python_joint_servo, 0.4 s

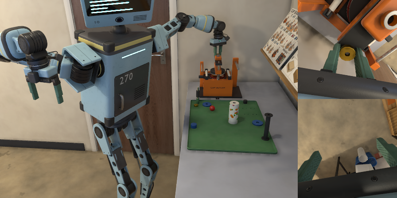R joints 71 138 -40 128 -54 98 -102, 126 -498 1234, 0 1 -100, 97 26 1, 110. L joints 28 106 -56 48 127 -75 92, 154 844 1049, 0 0 -100, -52 -86 0, 29. Torso joints 506. Base. Camera 1004 -939 1627, -59 68 -43, 77 63 -7
right.servo_j([1.242, 2.402, -0.691, 2.241, -0.949, 1.705, -1.779])
right.gripper.move(0.110)
left.servo_j([0.496, 1.852, -0.971, 0.846, 2.215, -1.309, 1.606])
left.gripper.move(0.029)
torso.move(0.506)
base.move(0.000, 0.000, 0.000)

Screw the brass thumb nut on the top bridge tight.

right.servo_j([1.242, 2.403, -0.690, 2.242, -0.948, 1.705, -1.779])
left.servo_j([0.635, 1.830, -1.009, 0.850, 2.113, -1.342, 0.673])
left.gripper.move(0.017)
